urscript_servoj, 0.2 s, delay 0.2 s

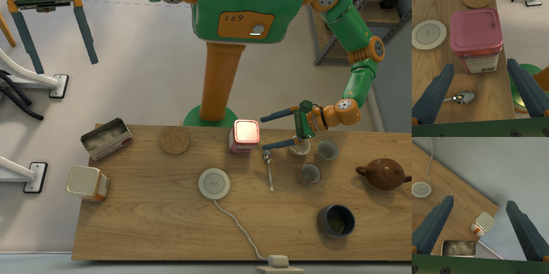R joints -31 80 92 101 -73 95 -26, 339 -356 419, 79 28 -55, 47 -85 25, 80. L joints 26 55 -37 101 -79 69 -68, 330 100 100, -1 -73 -68, -100 1 1, 80. Torso joints 823. Camera 642 -131 819, -38 6 -92, 0 100 7
servoj([-0.5374, 1.3929, 1.6042, 1.7653, -1.2755, 1.6643, -0.4480]) # right
rq_move(0) # right
servoj([0.4579, 0.9525, -0.6499, 1.7663, -1.3771, 1.2128, -1.1871]) # left
rq_move(0) # left
set_torso([0.823])

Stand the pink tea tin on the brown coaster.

servoj([-0.5369, 1.3919, 1.6047, 1.7657, -1.2749, 1.6649, -0.4483]) # right
servoj([0.4448, 0.7634, -0.7704, 1.6775, -1.5562, 1.1014, -1.1682]) # left
